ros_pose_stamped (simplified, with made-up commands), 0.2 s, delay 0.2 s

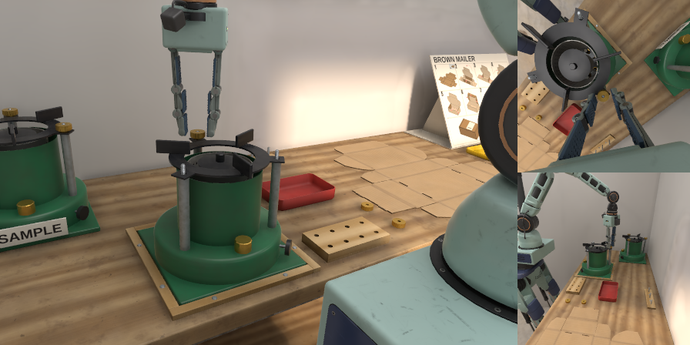R 521 106 202, 0 0 -100, 49 87 0, 34. Base. Camera -112 361 398, 79 -48 -39, -50 -87 5
pose: {position: {x: 0.5207, y: 0.1060, z: 0.2022}, orientation: {x: 0.254, y: 0.967, z: -0.002, w: 0.002}}
gripper: {position: 0.0343}
base: {forward: 0.0000, left: 0.0000, turn_left: 0.000}

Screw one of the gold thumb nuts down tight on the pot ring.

pose: {position: {x: 0.5202, y: 0.1058, z: 0.2018}, orientation: {x: 0.011, y: 1.000, z: -0.001, w: 0.002}}
gripper: {position: 0.0103}
base: {forward: 0.0002, left: 0.0000, turn_left: 0.000}
